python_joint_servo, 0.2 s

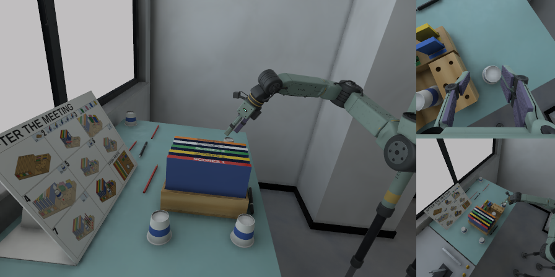R joints 83 103 -81 108 -97 77 54, 744 -263 900, 42 -20 -88, -44 -90 -1, 61. Torso joints 580. Base. Camera 813 675 1269, 2 -91 -41, -99 -7 10
arm.servo_j([1.448, 1.792, -1.421, 1.882, -1.698, 1.339, 0.950])
arm.gripper.move(0.061)
torso.move(0.580)
base.move(0.000, 0.000, 0.000)

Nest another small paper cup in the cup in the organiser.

arm.servo_j([1.463, 1.784, -1.445, 1.875, -1.726, 1.332, 0.961])
